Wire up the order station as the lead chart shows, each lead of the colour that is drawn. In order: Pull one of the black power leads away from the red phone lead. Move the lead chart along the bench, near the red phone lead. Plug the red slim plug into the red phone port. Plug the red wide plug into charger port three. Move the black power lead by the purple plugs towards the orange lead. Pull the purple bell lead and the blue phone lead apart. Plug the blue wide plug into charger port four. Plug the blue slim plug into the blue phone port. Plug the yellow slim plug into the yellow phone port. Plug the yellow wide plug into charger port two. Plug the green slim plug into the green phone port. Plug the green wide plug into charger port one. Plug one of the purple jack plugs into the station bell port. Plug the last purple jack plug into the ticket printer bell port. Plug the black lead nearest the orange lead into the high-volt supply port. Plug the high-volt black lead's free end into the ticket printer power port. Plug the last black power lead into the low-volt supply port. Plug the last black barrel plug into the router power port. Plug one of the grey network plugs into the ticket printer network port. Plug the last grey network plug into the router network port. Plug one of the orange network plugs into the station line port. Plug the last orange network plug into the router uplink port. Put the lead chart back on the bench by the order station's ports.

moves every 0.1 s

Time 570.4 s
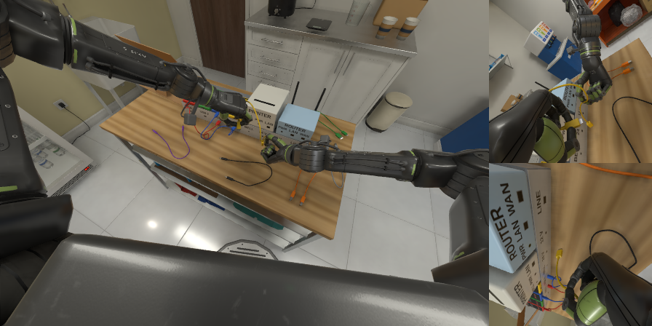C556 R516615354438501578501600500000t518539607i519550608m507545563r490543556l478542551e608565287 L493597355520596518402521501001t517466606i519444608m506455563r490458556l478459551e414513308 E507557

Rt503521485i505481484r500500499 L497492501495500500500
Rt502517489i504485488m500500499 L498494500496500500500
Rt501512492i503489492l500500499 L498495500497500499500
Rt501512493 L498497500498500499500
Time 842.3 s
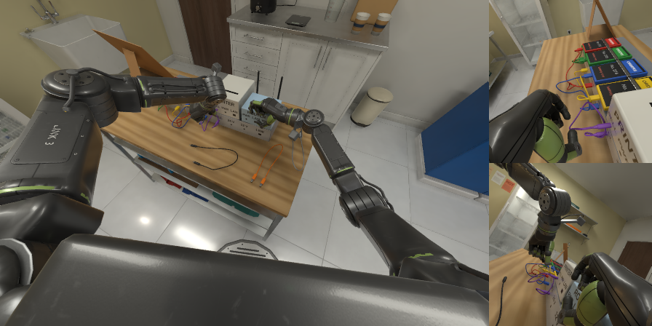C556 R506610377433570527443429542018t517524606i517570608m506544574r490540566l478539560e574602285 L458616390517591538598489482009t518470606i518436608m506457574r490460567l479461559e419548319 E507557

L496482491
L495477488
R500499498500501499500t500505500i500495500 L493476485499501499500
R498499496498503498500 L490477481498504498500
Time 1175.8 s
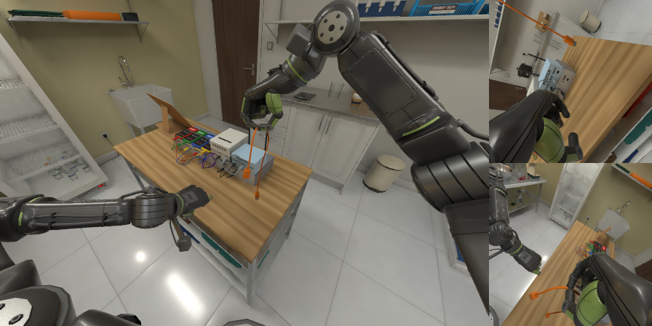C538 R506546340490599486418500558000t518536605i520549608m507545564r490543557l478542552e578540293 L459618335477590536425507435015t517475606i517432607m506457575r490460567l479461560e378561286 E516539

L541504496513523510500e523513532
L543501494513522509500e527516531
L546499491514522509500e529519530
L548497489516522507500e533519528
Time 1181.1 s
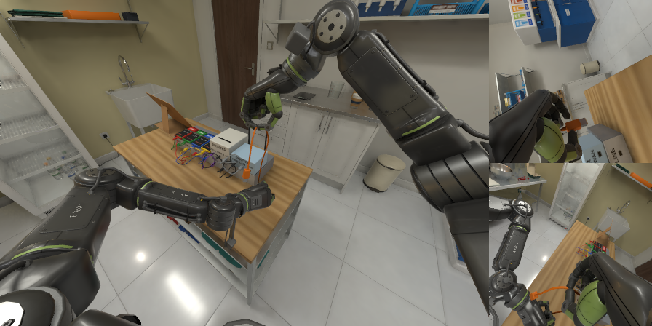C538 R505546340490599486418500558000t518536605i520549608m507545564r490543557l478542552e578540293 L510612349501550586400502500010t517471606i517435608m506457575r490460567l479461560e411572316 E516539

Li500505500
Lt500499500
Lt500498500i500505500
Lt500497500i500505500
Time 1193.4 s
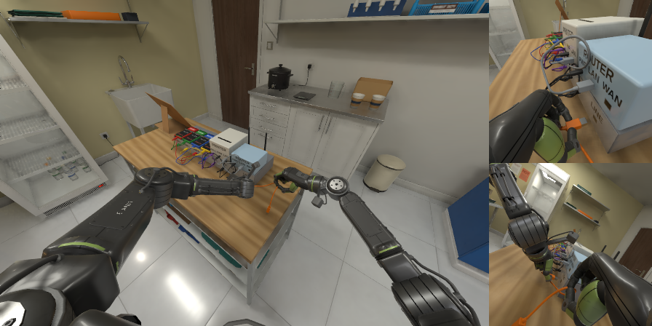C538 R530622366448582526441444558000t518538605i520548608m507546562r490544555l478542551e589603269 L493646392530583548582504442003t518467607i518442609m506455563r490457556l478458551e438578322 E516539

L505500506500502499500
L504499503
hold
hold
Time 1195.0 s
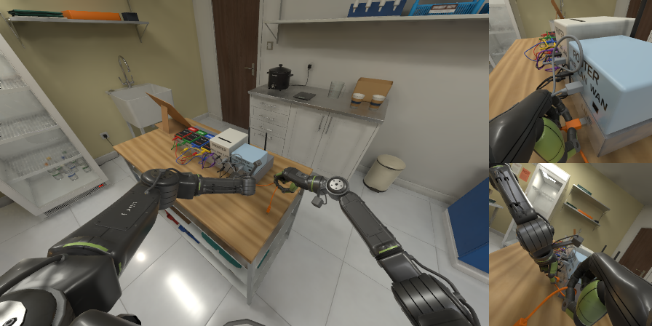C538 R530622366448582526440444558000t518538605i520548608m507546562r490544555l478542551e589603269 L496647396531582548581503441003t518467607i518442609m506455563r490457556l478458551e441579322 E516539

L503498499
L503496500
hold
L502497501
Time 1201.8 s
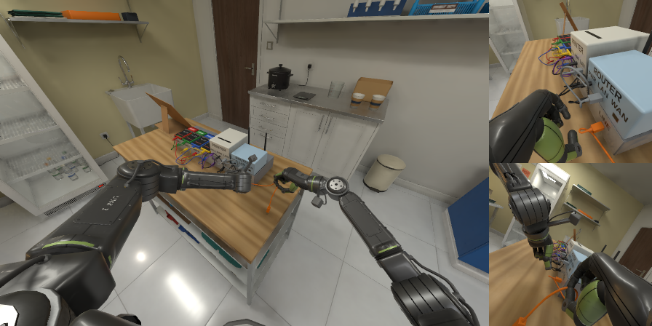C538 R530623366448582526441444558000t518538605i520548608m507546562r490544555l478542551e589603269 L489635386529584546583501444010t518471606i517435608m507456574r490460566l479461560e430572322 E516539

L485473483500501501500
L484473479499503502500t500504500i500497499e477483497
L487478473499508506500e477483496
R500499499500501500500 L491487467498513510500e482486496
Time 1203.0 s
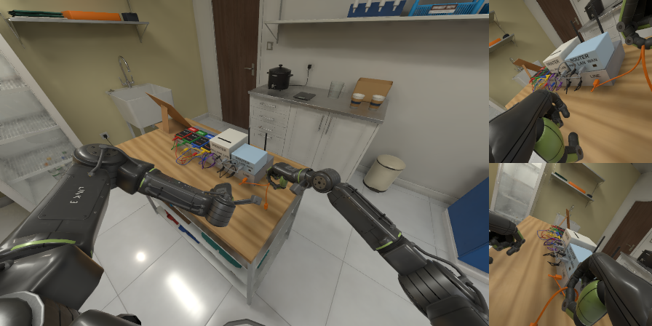C538 R522616365463590521451462579000t518538605i520548608m507546562r490544555l478542551e592596273 L483628350503596527516526405016t518475606i517432607m507456574r490460566l479461560e415558320 E516539

R481488496489513495500t500510495i502489492m500500501 L504502485501521518500
R480489495489513495500t500509495i502490492 L506502487501521518500
R480490495490513495500t501511494i503489491 L508502488502520518500
R481492495491512495500t501510495 L508502488503520519500
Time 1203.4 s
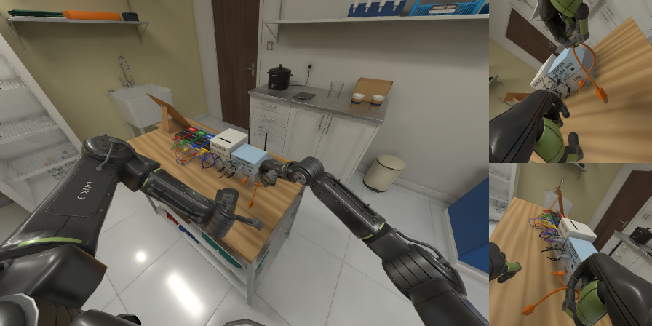C538 R514612363473595513466478592000t518538605i520548607m507546563r490544555l478542551e586593279 L485629345485594531479528406016t518475606i517432607m507456574r490460566l479461560e420555322 E516539

R483493495492510495500 L509502489504519519500e515501505
R485495495493509496500t500509496i502490493 L510503490504519519500e514509503
R488496496494507497500 L510504490504518520500e515511503
R490496496495506497500 L511504490505517521500e523503506
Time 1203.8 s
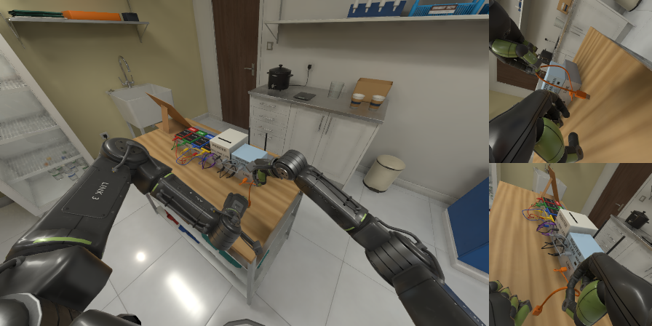C538 R508611361480598506477489597000t518538605i520548608m507546563r490544555l478542551e578590284 L489631342468584543446521419016t518475606i517432607m507456574r490460566l479461560e427557324 E516539

R493497496496505498500t501508496 L512504491506516521500e526506505
R495498496497503498500 L513504491506516521500e525510503
L513504491507515522500e530504504
L512506492507514523500
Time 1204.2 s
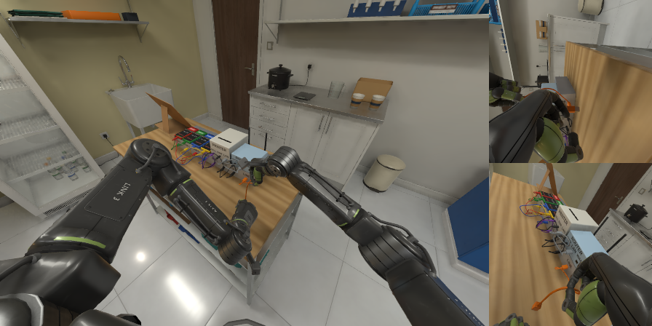C538 R506610360482598504481493598000t518538605i520548608m507546563r490544555l478542551e575588287 L493633339455566560424507436016t518475606i517432607m507456574r490460566l479461560e439559326 E516539

L512504493507513524500
R500499499 L511505494506511524500
L507504499506509521500e524507498
L502504505505508518500e505511499
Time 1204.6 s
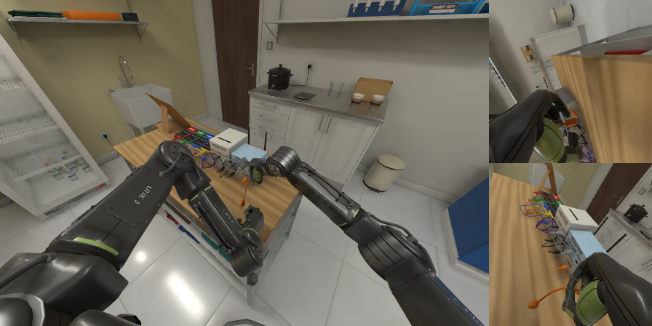C538 R506610361482598504481493598000t518538605i520548608m507546563r490544555l478542551e574588287 L496634339447543573416484448016t518475606i517432607m507456574r490460566l479461560e452560326 E516539

L497503511502505511500e489512499
L495501513e482507500
R500499499500501500500 L497499509e487504500
hold
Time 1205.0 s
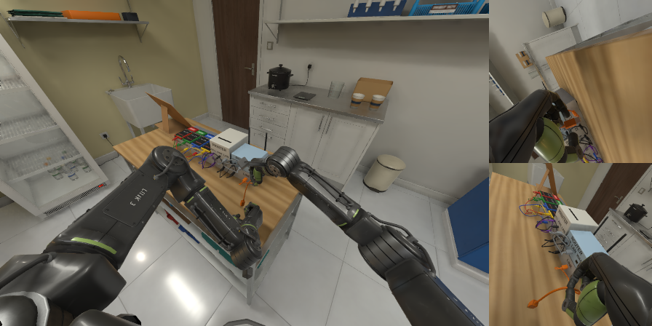C538 R506610360482598504482493598000t518538605i520548608m507546563r490544555l478542551e574588287 L496635343447539575416479451016t518475606i517432607m507456574r490460566l479461560e448564326 E516539

hold
L500498499
hold
hold
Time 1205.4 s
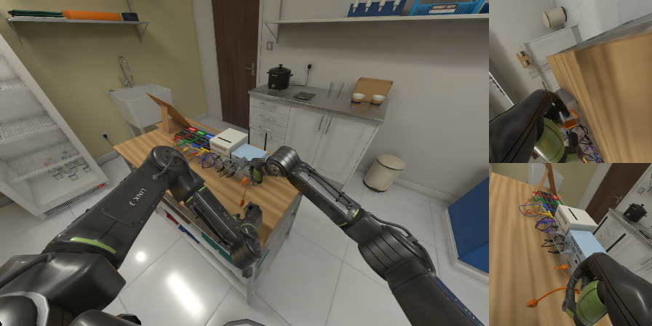C538 R506610361482598504482493598000t518538605i520548608m507546563r490544555l478542551e574588287 L495634343447539575416479451016t518475606i517432607m507456574r490460566l479461560e447564326 E516539

L500499501500503500500
L500499502499506499500e486499500
L500498504497510499500e475499499
L500499505496513499500e468499498
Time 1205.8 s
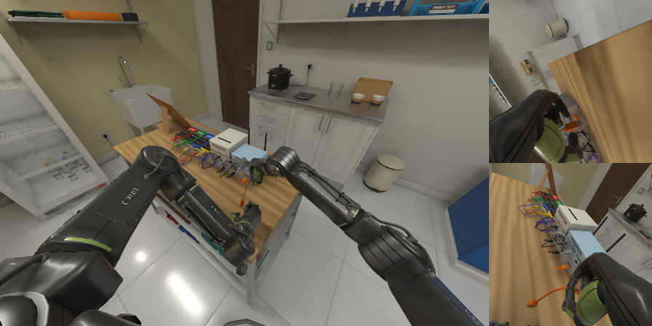C538 R506610361482598504482493598000t518538605i520548608m507546563r490544555l478542551e574588287 L496635345456542579410479461016t518475606i517432607m507456574r490460566l479461560e442564326 E516539

L500498507496514499500e465497497
L500498507495515499500e464495495
L500497508495516498500e463496492
L500498508495515498500e463496491
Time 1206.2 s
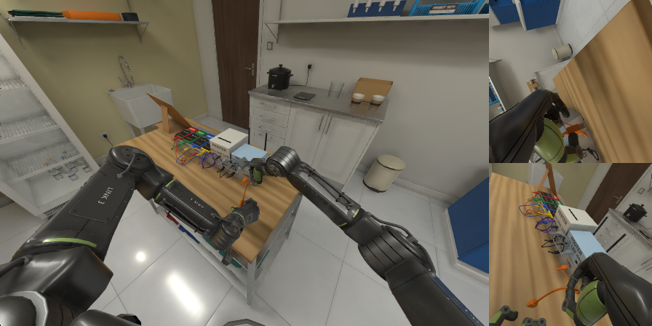C538 R506610361482598504482493598000t518538605i520548608m507546563r490544555l478542551e574588287 L496634349475548584404479484016t518475606i517431607m507456574r490460566l479461560e426562323 E516539

L500499508496513499500e471499491
L500498508497510499500e479497493
L500499508498506499500e486499495
L500499509499504499500e491501496
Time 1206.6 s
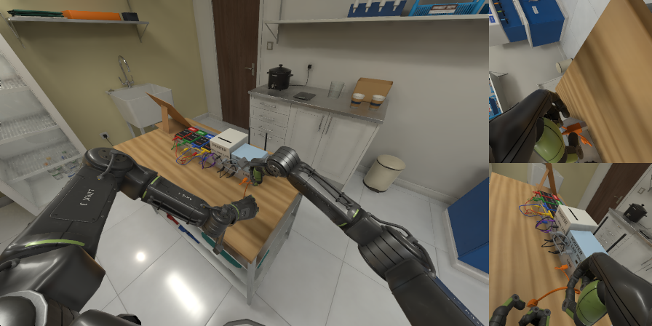C538 R506610361482598504482493598000t518538605i520548608m507546563r490544555l478542551e574588287 L497634353487552584402480497016t518475606i517431607m507456574r490460566l479461560e417561320 E516539

L501500509e495504497
L500500508e497504498
L500500504
hold
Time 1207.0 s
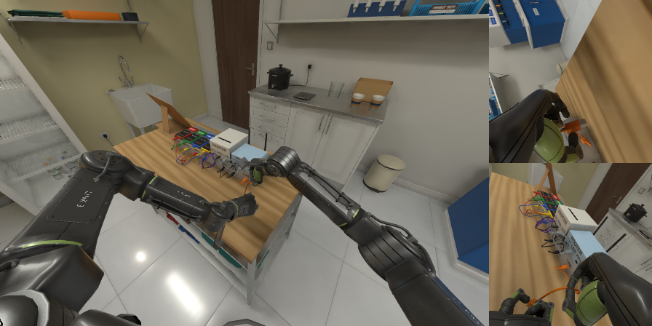C538 R506610361482598504482493598000t518538605i520548608m507546563r490544555l478542551e574588287 L497635356488552584402480498016t518475606i517432607m507456574r490460566l479461560e415562319 E516539

hold
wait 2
L500498499
L499498500t500495500i500504500
hold
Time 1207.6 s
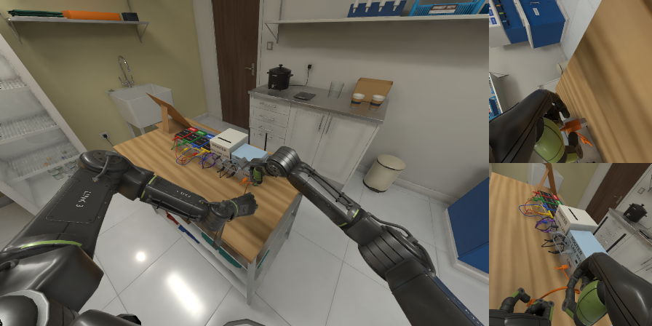C538 R506610361482598504482493598000t518538605i520548608m507546563r490544555l478542551e574588287 L496635357488552584402480498013t518473606i517433607m507456574r490460566l479461560e415562319 E516539

Li500504500
Lt500498500i500504500
Li501504500
Lt500498500i501504500
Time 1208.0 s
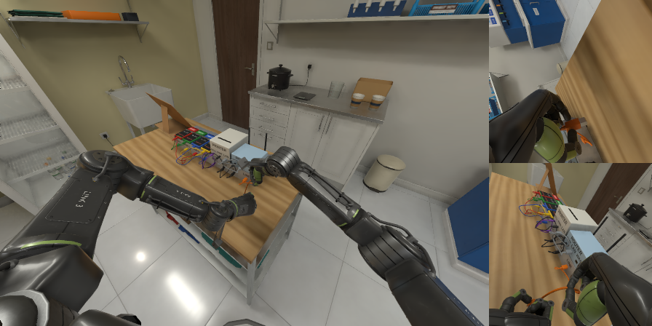C538 R506610361482598504482493598000t518538605i520548608m507546563r490544555l478542551e574588287 L496635357488552584402480498007t518469606i518438607m507456574r490460566l479461560e414562319 E516539

Lt500497500i500504500
Lt500497500i500504500
Lt500500499i500501499l500500499
Lt501497497i501503498m500500498r500499498l500500498
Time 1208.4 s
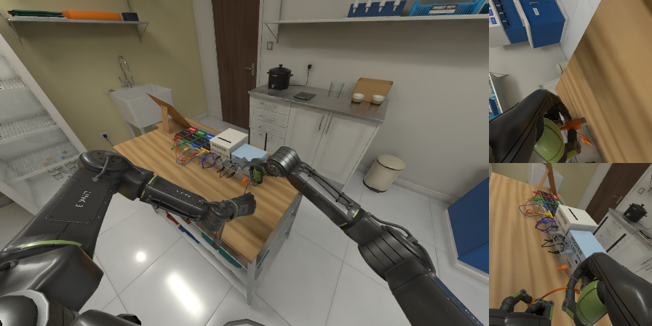C538 R506610361482598504482493598000t518538605i520548608m507546563r490544555l478542551e574588287 L496635357488552584402480498005t517469607i518440607m507456574r490460566l479461559e414562319 E516539

Lt501494496i501505497m500500497r500500497l500500497
Lm500500497
Lt501494498i501506498m500500497r500500497l501499497
Lm500500497r500500497
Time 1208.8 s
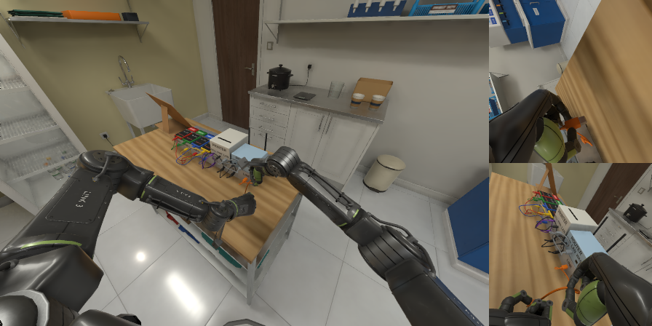C538 R506610361482598504482493598000t518538605i520548608m507546563r490544555l478542551e574588287 L496635357488552584402480498004t518467606i519441607m507456570r491460562l479460556e414562319 E516539

Lt500493497m500500497l501499498
Lm500500497r500500497l500500498
hold
Lt500495497i500505498m500500498l500500499
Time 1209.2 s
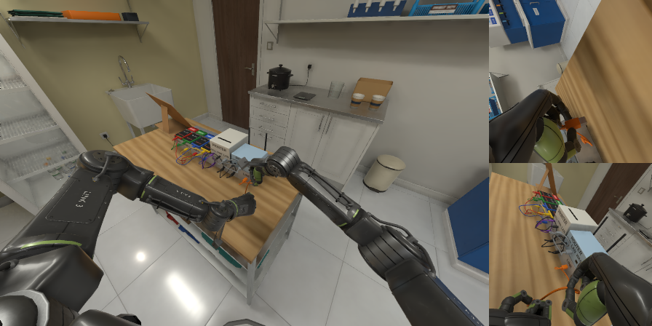C538 R506610361482598504482493598000t518538605i520548608m507546563r490544555l478542551e574588287 L496635357488552584402480498003t517467606i519441607m507456567r491460559l479460554e414562319 E516539

Lt500498499i500502499m500500501r500500501
Lt500501500i500499500l500500501
Lt500504501i500497500
Lt500506501i500495500r500500501
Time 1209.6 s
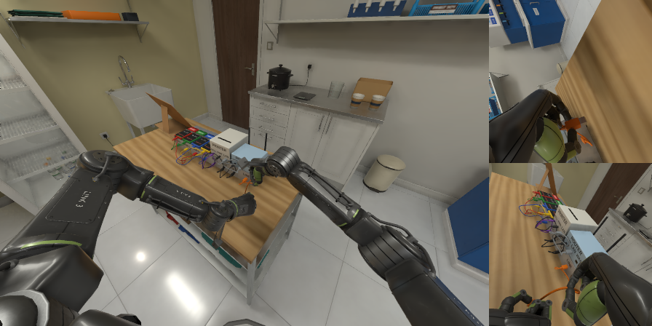C538 R506610361482598504482493598000t518538605i520548608m507546563r490544555l478542551e574588287 L496635357488552584402480498007t517470607i518439607m507456568r491460560l479460554e414562319 E516539

Lt500509501i499491500m500500503r500500502l500500502
Lt500505500i499493500m500501505r499499503l500500503
Lt500502499r499499503
L501498498t499502499i499497500m500500503r500499503
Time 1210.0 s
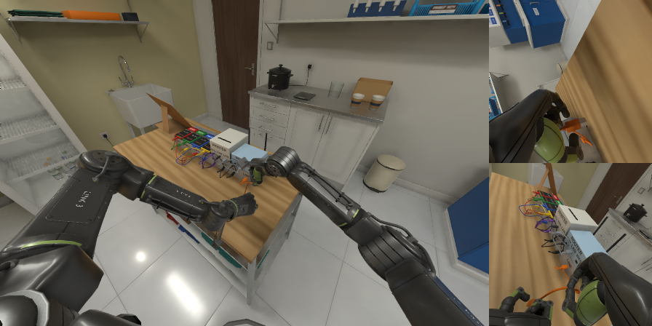C538 R506610361482598504482493598000t518538605i520548608m507546563r490544555l478542551e574588287 L496635357488552584402480498017t517476607i517431607m507457572r490459563l478460557e414562319 E516539

L501498493r500500502l500500501
L501497487t499505500i499494500m500500501r500500502
L500497483501499501500t499507500i499492500l500500501
L499497482501497501500m500500501r500501501
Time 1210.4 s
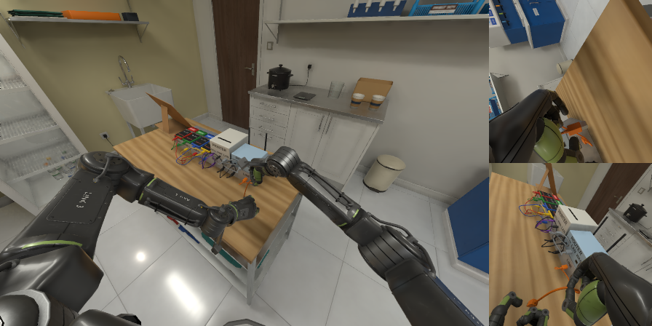C538 R506610361482598504482493598000t518538605i520548608m507546563r490544555l478542551e574588287 L496634351487552585402479497027t516482607i516424607m507457574r490459565l478460558e414563319 E516539

L498498480501494501500l500501501
L495497478502491502500
L494496477502490502500t500501500l501501501
L494496477502490502500e514511503
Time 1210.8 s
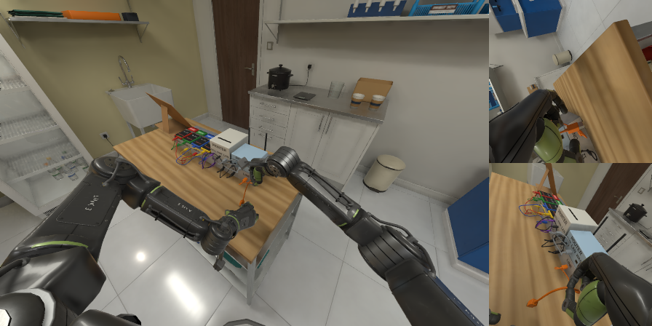C538 R506610361482598504482493598000t518538605i520548608m507546563r490544555l478542551e574588287 L493633342475550583404478484030t516484607i516422607m507456574r490460566l479461559e417567319 E516539

L495497481502491502500e515508504
L496498486502493502500
L498498492
L500499496
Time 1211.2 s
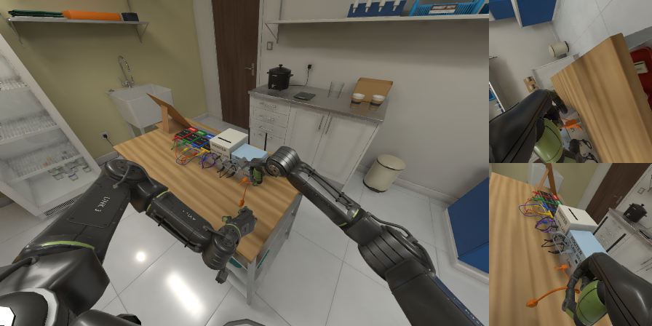C538 R506610361482598504482493598000t518538605i520548608m507546563r490544555l478542551e574588287 L491632338467547582406476476030t516484607i516422607m507456574r490460566l479461560e421570321 E516539

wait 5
L501499499
hold
L501499499
hold
hold
Lt500501501i500499502
Lt501504508i499493510
